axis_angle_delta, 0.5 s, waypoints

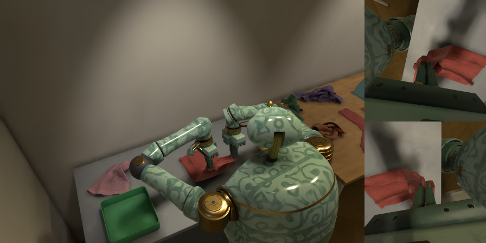R 364 -61 191, -21 7 -97, -98 0 21, 4. L 370 66 194, -20 -8 -98, 98 0 -20, 4. Base. Camera -318 541 1152, 68 -35 -64, -50 -87 -6

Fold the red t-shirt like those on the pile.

right position: 1.7 0.0 -0.1; rotation: -0.06 1.00 0.00 2.4; gripper: 0.3
left position: 1.6 0.0 -0.1; rotation: -0.05 1.00 0.01 2.4; gripper: 0.3
base: 0.0 0.0 0.0
